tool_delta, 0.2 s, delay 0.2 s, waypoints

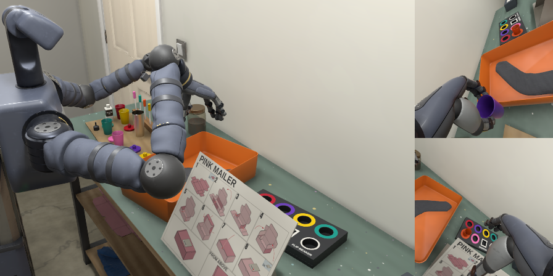R -35 510 1143, 0 100 0, 80 0 60, 96, tips 15 -12 123, 21 106 124, 4 106 125, -13 107 122, -28 104 102. L -129 700 1635, 0 100 0, -94 0 34, 40, tips 16 -18 124, 24 -74 125, 6 -72 126, -10 -43 56, -22 -42 51. Base. Camera 1783, -1 44 90, 100 2 0

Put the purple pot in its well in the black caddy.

R500500500500500500500 L501500500500500500486t501488498i499506499m500506498r500500500l501501501 B500500485
